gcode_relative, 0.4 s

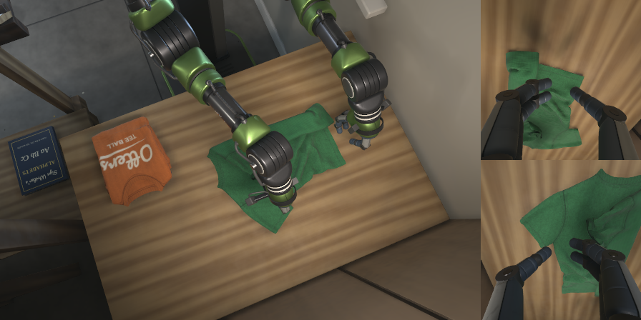R 727 -83 127, -1 0 -100, -100 -2 1, 28, tips 0 -23 146, 12 21 146, -12 22 146. L 671 183 127, -1 0 -100, 99 13 -1, 28, tips 0 23 145, 12 -22 146, -12 -22 147. Base. Camera 754 -197 973, -18 8 -98, 44 90 0

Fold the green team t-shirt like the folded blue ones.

T1 G91 G1 X35.3 Y-3.2 Z17.9 A0.3 B0.1 C0.9 S27.5
T2 G91 G1 X24.2 Y-10.0 Z18.1 A0.0 B0.1 C-1.0 S27.9
